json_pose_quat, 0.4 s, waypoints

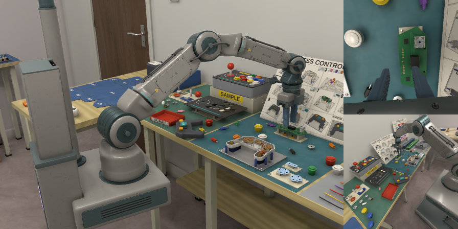R 715 -42 75, 0 -1 -100, 97 25 0, 36. Base. Camera -228 -1049 649, 38 85 -37, 90 -43 -5
{"arm": {"position": [0.715, -0.042, 0.075], "rotation": [0.005, 0.612, 0.791, -0.003], "gripper": 0.036}, "base": [0.000, 0.000, 0.000]}

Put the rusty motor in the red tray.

{"arm": {"position": [0.569, -0.114, 0.077], "rotation": [0.006, 0.564, 0.826, -0.002], "gripper": 0.043}}
